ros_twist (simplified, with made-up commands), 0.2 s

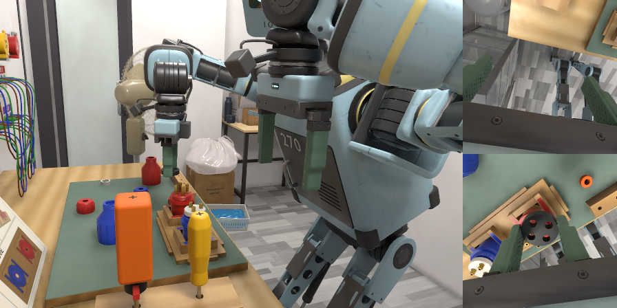R 442 -41 145, 0 -1 -100, -39 -92 1, 41. L 360 333 256, -1 0 -100, 0 -100 0, 110. Base. Camera 593 705 383, -37 -90 -25, -93 37 5

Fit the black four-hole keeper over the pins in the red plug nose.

right_twist: {linear: {x: -0.076, y: 0.096, z: -0.036}, angular: {x: -0.02, y: 0.00, z: -0.11}}
right_gripper: {position: 0.033}
left_twist: {linear: {x: 0.000, y: 0.000, z: 0.000}, angular: {x: 0.00, y: 0.00, z: 0.00}}
left_gripper: {position: 0.110}
cmd_vel: {linear: {x: 0.000, y: 0.000}, angular: {z: 0.00}}
